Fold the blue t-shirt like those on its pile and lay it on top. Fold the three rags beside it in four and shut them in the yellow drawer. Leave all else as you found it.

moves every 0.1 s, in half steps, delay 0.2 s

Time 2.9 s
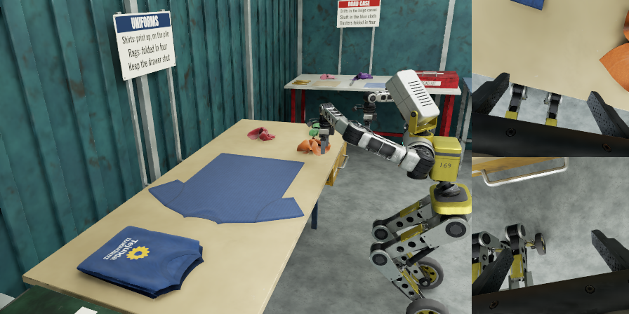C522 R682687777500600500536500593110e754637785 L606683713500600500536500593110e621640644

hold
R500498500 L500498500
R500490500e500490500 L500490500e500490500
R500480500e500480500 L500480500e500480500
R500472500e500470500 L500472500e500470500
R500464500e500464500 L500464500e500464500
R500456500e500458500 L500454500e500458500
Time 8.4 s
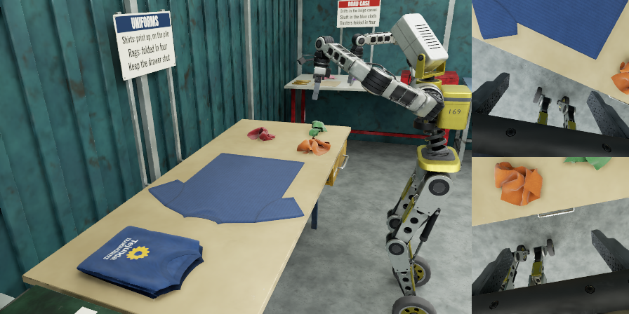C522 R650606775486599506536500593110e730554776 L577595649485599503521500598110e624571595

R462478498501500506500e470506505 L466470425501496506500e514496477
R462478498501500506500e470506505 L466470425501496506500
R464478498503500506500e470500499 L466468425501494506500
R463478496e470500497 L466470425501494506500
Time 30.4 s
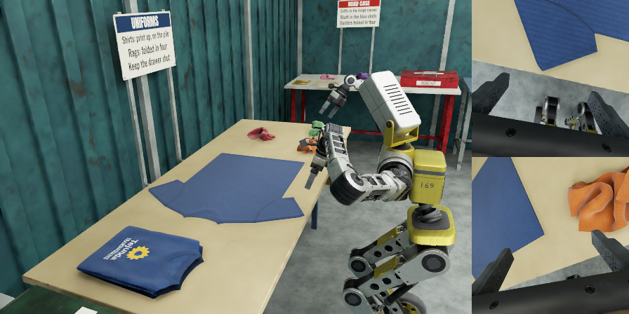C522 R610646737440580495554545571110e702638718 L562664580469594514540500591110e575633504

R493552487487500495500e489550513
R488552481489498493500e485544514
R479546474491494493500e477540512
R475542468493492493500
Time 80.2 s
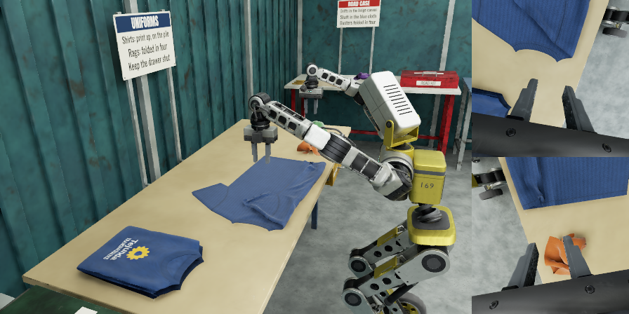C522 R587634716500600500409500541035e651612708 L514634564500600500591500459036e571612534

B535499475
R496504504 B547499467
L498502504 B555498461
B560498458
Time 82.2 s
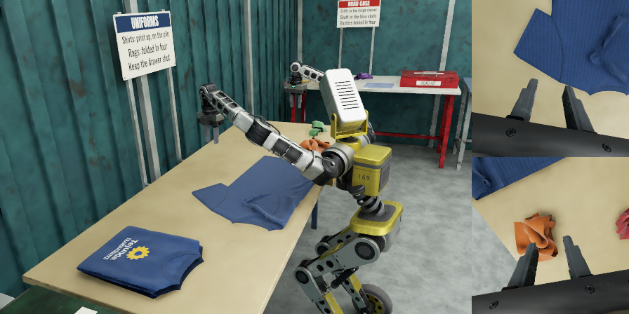C522 R571639754500600500421500561035e634613734 L465638629500600500579500439036e513614585

R455554476500494500500 L479554512500494500500
R455556474500494500500e476510502 L479554512500494500500
R455554474500494500500e474508501 L477554512500494500500
R455554476500494500500e470512501 L477554510500492500500
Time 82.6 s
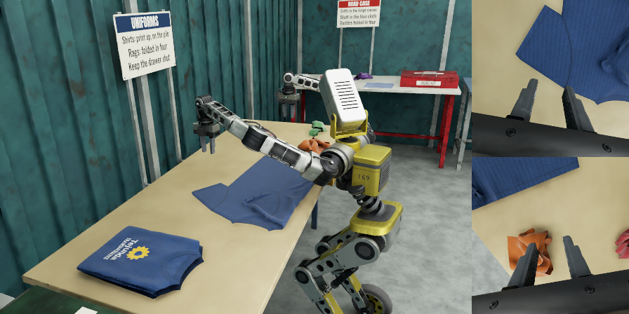C522 R561651749500600500418500557035e629616735 L460651632500600500582500443036e509619585

R453554476500494502500e468516501 L477554512500494500500
R453554476500494502500e468516499 L479554512500494500500
R455554476500492500500e464516498 L479554512500494500500
R455554476500494500500e461518496 L477554512500494500500
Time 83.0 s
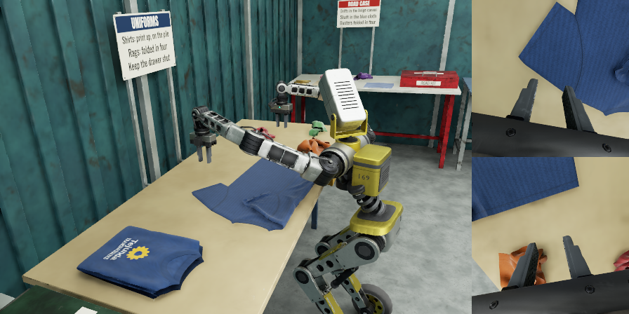C522 R551662744500600500416500553035e622619735 L455662635500600500585500447036e507624588

R453554476500494500500e461518494 L477554512500494502500
R453554476500494500500e459520492 L479554512500494502500
R455554476500494500500e459522492 L477554510500494500500
R458556478498494502500e461524492 L479556510500494500500
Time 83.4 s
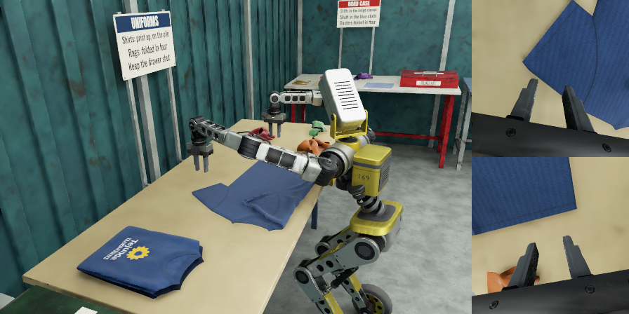C522 R541674739500600500413500549035e613623734 L450674637500600500587500451036e505630591

R470564485e474526499 L485564508
R485572493e484530506 L492574505
R492576497e489534509 L494578503
R494572497500500500500e488528505 L494572503
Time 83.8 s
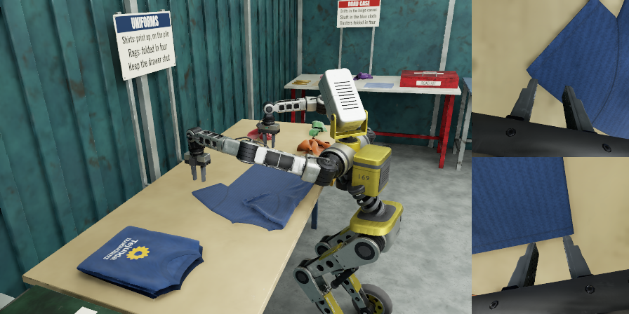C522 R535688736500600500412500547035e607629734 L447688639500600500588500453036e503637594

R496546498e492518503 L496544500
L500516500
hold
hold
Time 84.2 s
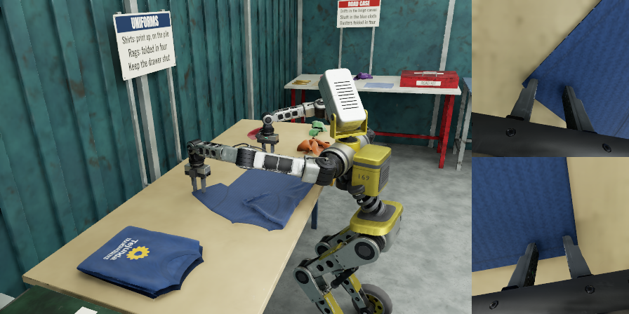C522 R534698735500600500412500547035e605633734 L446698639500600500588500453036e502641594

hold
R502504500 L500500500
R502506500 L500504500
R500508500 L500506500
R498508500 L500506500
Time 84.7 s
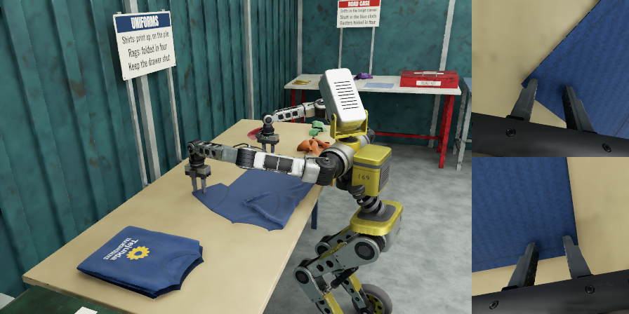C522 R534699735500600500412500547035e605634735 L446699639500600500588500453036e502641593

R500508500 L500506500
R500508500 L500508500
R500508502 L500508500
R500508500 L500506500
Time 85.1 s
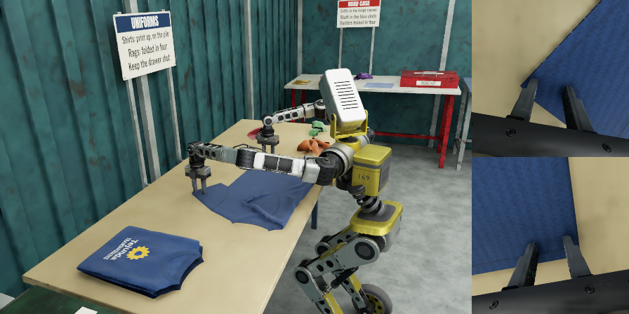C522 R534701735500600500412500547035e605634735 L446700639500600500588500453036e502642593

R500510500 L500508500
R500512502 L500510500
R500510502
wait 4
R500510500502500500496 L500510500500500498496
R502510500 L502510500
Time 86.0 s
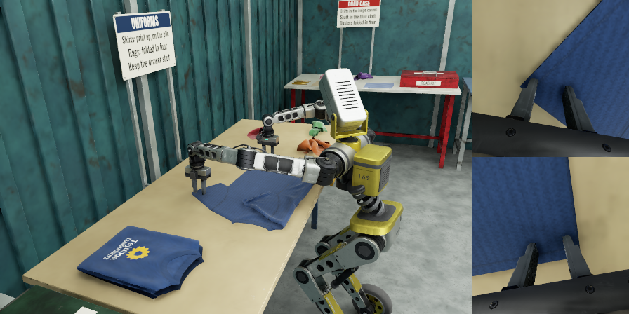C522 R534701735500600500412500547035e605635735 L446700639499600500588501453036e502642593

R504510500500500498490 L504510498500500500495
R504510500500500498496 L504510498
R504510498500500500497 L504510498498500498497
R506508497 L506510497
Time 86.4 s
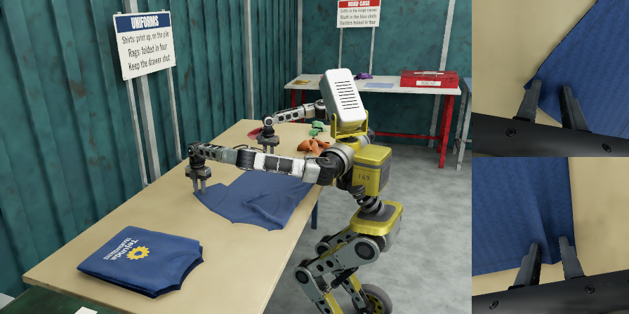C522 R534701735500600500412500547025e605635735 L447700639499600501588501453027e502642592

R506510499500500498497 L506508497498500498495
R506510497 L506510495
R506510497500500498496 L504510496500500500496
R506510497 L504510496
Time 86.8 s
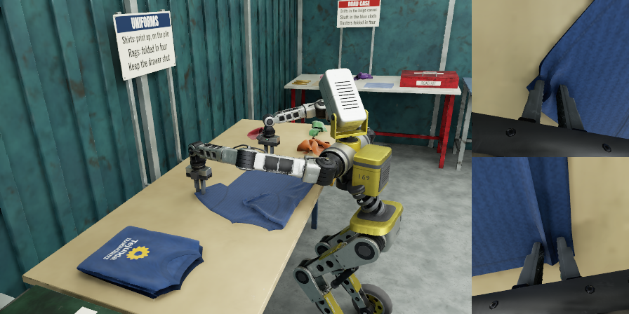C522 R535701734500600500412499547020e606634735 L448700639500600500588500453019e502641591

R506510499500500500496 L504510498498500498496
R508508497 L506508495
R506510497498500498497 L506510495500500498497
R506510497 L506510495
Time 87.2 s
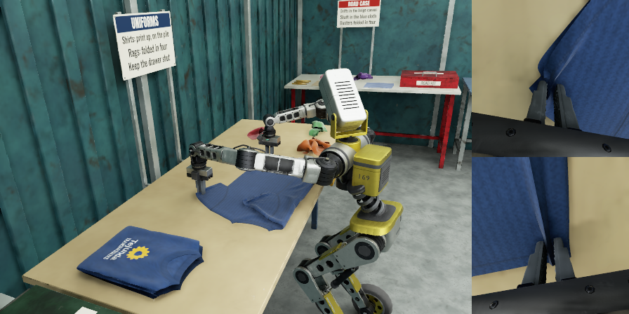C522 R536701734499600501412499547012e607634736 L448700639500600500588501453011e502641590

R506510497500500498497 L504510498498500500497
R508510497 L504510498
L504510496
hold
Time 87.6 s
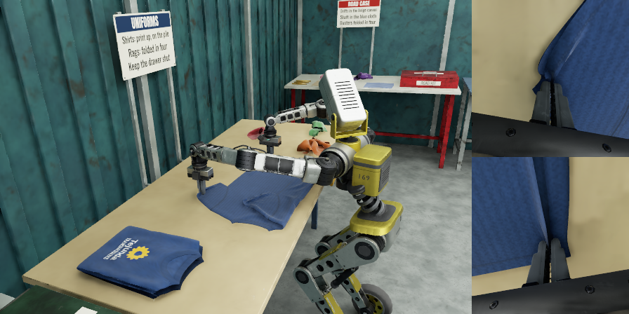C522 R537701733499600500412499547004e608634736 L449700638499600500588501453003e502641588

hold
R504510500500500498490 L502510498500500498490
hold
hold
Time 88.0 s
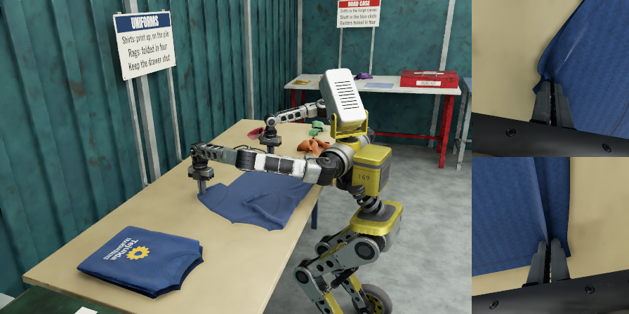C522 R537701733499600500412499547003e608634736 L450700638499600501588501453003e502640587

L500510498498500498500
hold
hold
hold
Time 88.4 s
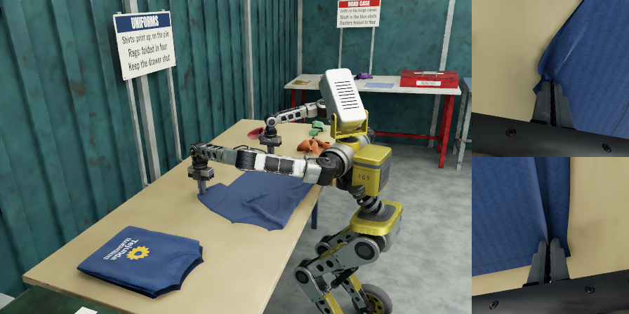C522 R537701733499600500412499547003e608634736 L450700638500600501588501453003e502641588

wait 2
R506506499 L509494493
R508500497 L519480488
R510494495 L521466488
R510488495 L521462490
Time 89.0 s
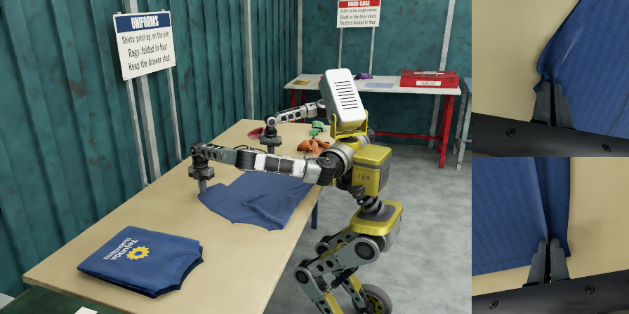C522 R538701733500600500412500547003e609634736 L452699636500600500588500453003e502639585

R508486497498500498500 L521464490
R508486497 L521464488498500498500
R508488495500500502500 L527466485
R510490495502500504500 L532468483500500500500
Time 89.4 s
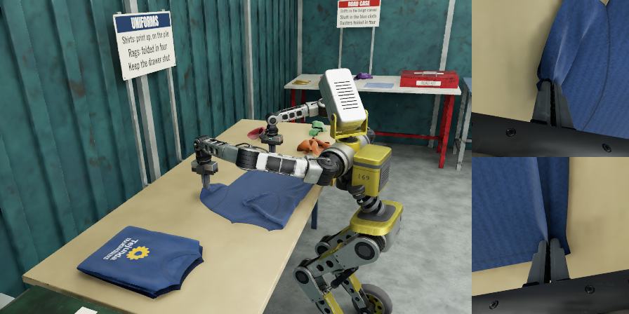C522 R539698732501600499412501547003e610632737 L456691634500600500588500453003e503635579

R510492495503500506500 L536468480e512480459
R508492495503500506500 L536468482e513480465
R510492495503500506500 L536468482e511484469
R510492495502500504500 L534470481
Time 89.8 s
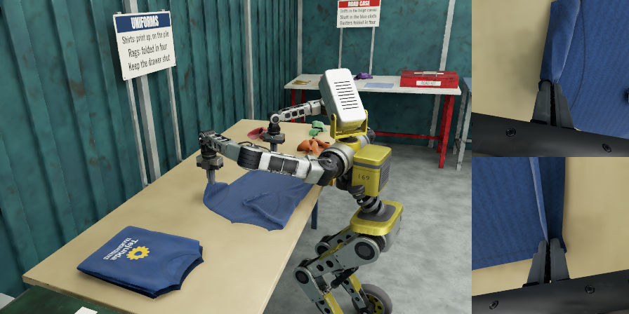C522 R541696731497600501412497546003e614631738 L464683630500600500588500453003e505631571

R510492495502500504500 L534470481
R510492497503502506500 L536470482
R510492495503502506500 L540474482
R511494493503500506500 L542482478
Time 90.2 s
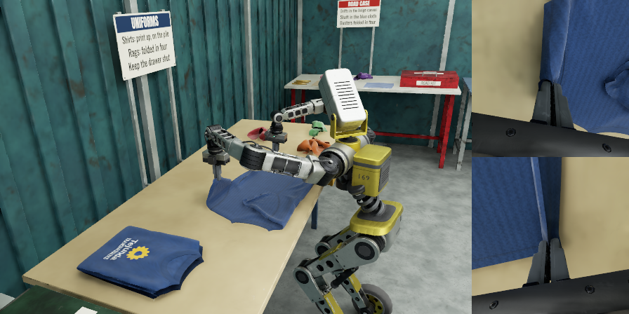C522 R543694730493600503412493547003e618629739 L471677626500600500588500453003e508629564

R511496493503500506500 L542486476
R512496495503500506500 L544486476
R512498495503500506500 L544486478e515498468
R513498493501500506500 L542486478e515496470
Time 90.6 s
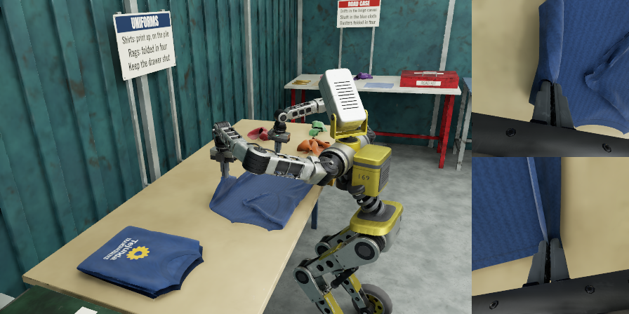C522 R546693729489599505412488547003e622629740 L480673621500600500588500453003e510630557

R513496493503500506500 L542484478
R512496495 L540486478
R506498497500500502500 L525492485
R502500500
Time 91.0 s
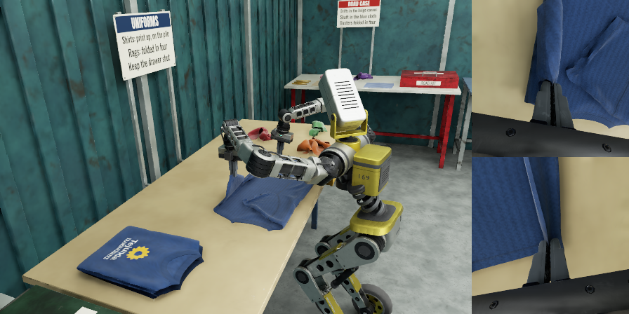C522 R548692727485599507413484546003e626628741 L490670616500600500588500453003e513630550

R500500500
hold
hold
hold
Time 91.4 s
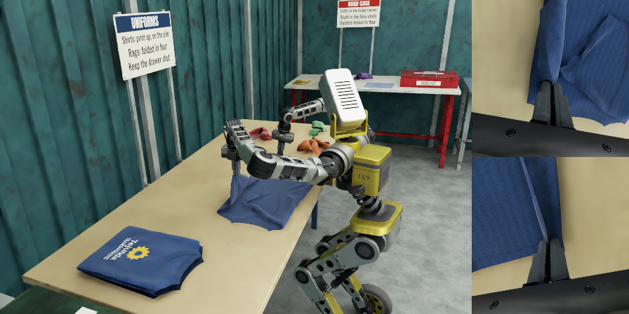C522 R549692727485599506413484546003e626628741 L490670616500600500588499453003e513630549

hold
L502500500
hold
L500500500
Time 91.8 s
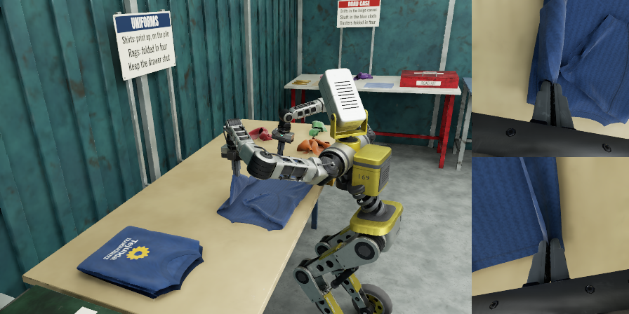C522 R549692727485599506413484546003e626628741 L491670616500600499588499453003e513630549

hold
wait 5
R504500498502500504500 L515506492
R506502497 L531514485
R508500497503500506500 L536516482
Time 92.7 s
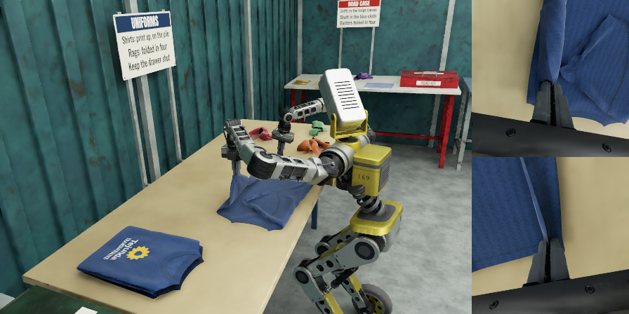C522 R549692727484599507413483546003e627628741 L492670615500600499588499453003e514631548

R508500497503500506500e512494499 L534516483
R508502497503500506500 L534516483
R506502495502500504500 L536518480
R508502495502500504500 L536518482
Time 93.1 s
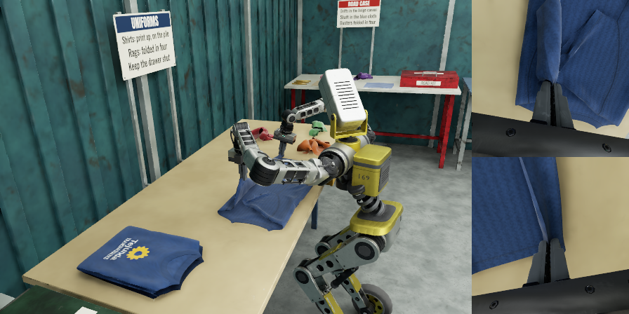C522 R551692726480598508414479546003e630627741 L499674611500600500588500453003e516635543

R508500495503500506500 L534516483
R508500497503500506500 L534516483
R508502497502500504500 L534518483
R508504495503500506500 L532520483500500498500
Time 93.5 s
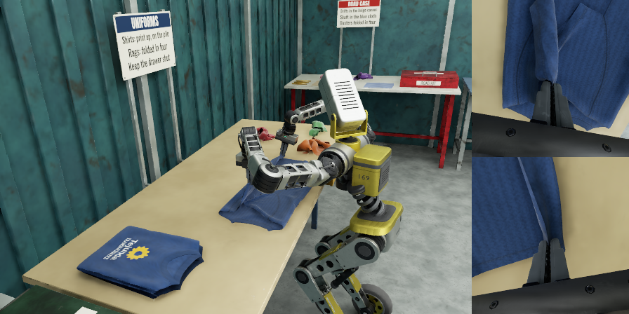C522 R552693725477597510414475545003e633628742 L507677607500600500588500453003e518639538

R508504495503500508500 L530522483500500496500
R508504497503500508500 L530526483497500494500
R508506497505500508500 L532526483497500494500
R508506495505500508500 L531526485497500494500
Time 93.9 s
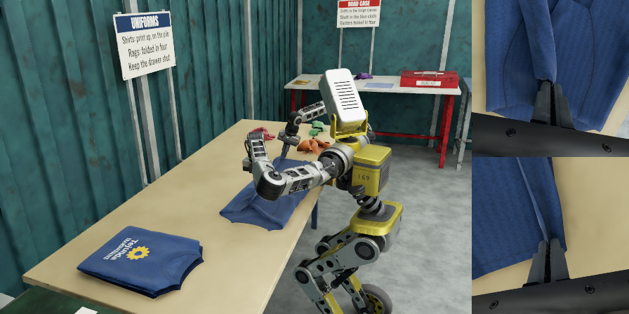C522 R554693724473595512416470545003e636628742 L514682603502600499588497453003e520644534

R508506495503500508500 L531526485497500494500
R506506497503500508500 L530526483497500494500
R508506497503500508500 L530526483497500494500
R508508495503500508500 L527524485497500492500
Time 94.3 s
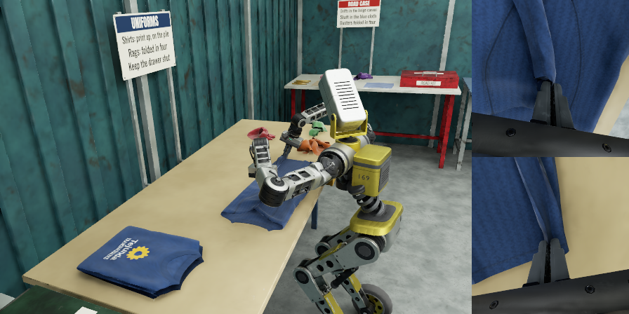C522 R555695724467593515418464544003e639629743 L521688600506600497588493453003e523649531

R508508495503500506500 L525524487497500492500
R508510497503500506500 L523524488497500492500
R508508497503500506500 L523522488497500494500
R504506498 L513514493
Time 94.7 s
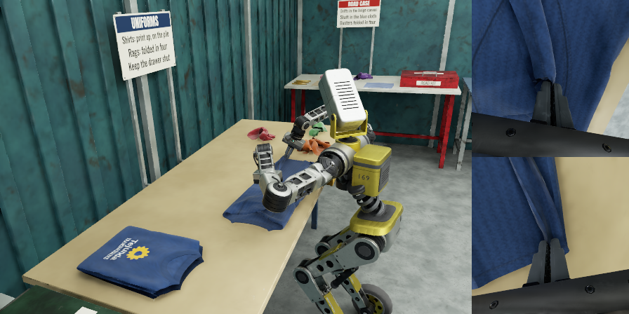C522 R557696723463591517419459543003e641631743 L526693597512599495588487454003e525652529

hold
L500500500
hold
R500500500500500502500
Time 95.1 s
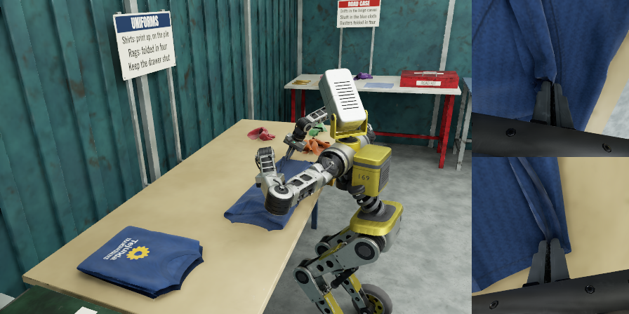C522 R558697722462591517420458543003e642632744 L528695596513599495588486454003e526653528

hold
hold
R500500502497500492500 L502500498500500498510
R500502502494500484510 L502500498498500498505
R500502500492500483505 L502502498498500496500
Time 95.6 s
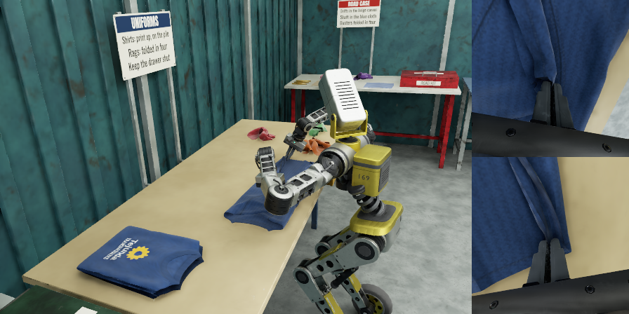C522 R558697722463591516419460543003e642631744 L528695596513599495588486454013e526653528

R502502500492500483496e475484492
R500502500492500483500 L504502498500500496504
R500502500494500482505 L504502498500500496507
R502502500492500483500 L502502500498500498500
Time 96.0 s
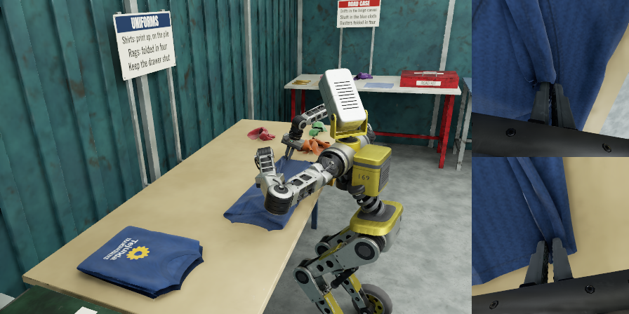C522 R558698723475596511415473545009e637629743 L529695595515599493587483454009e526653528

R502500500492500483503 L502500500498500498504
R500502500492500483500 L504500498
R500502500492500483504 L502500498500500496503
R500502500492500483500 L502502500
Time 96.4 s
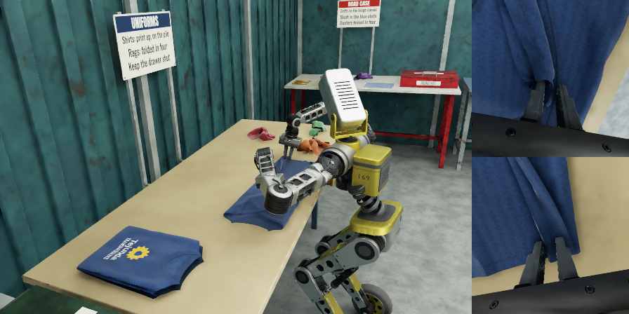C522 R558698723488599505412487546016e631628742 L529696595517598492587481454017e525653528

R502502500492500483500 L504502500498502496500
R510500495495500486500 L508500495495500494500
R517500490497500492500 L511498493495500490500
R521500490500500496500 L513498493497500490500
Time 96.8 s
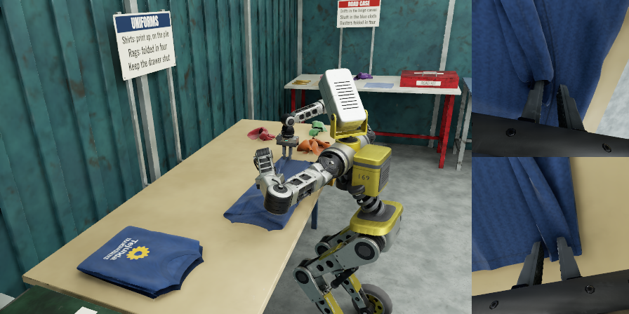C522 R559698722500600500412500547020e627629741 L530696595520597491586478454020e525653529

R521500490498500496503 L515500492495500490504
R521502490497500494500 L515500492495500490500
R521500490497500494503 L513500493495500488500
R521500490497500494500 L513498493497500488500
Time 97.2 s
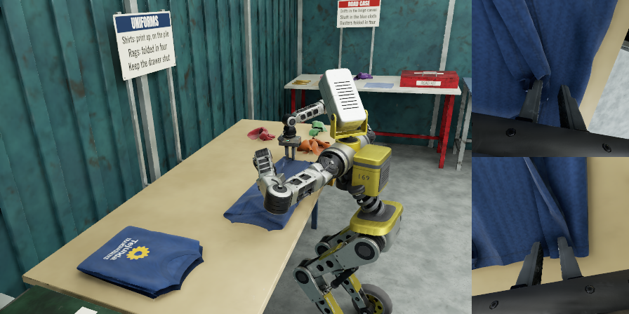C522 R563698720504600498412504547023e629629742 L533696593527595487584470455024e525653529

R521500490497500494500 L513498493497500490500
R521502490497500494500e508494499 L513498493495500490500
R521500490 L514500495495500490503
R513500493500500498500 L510500497
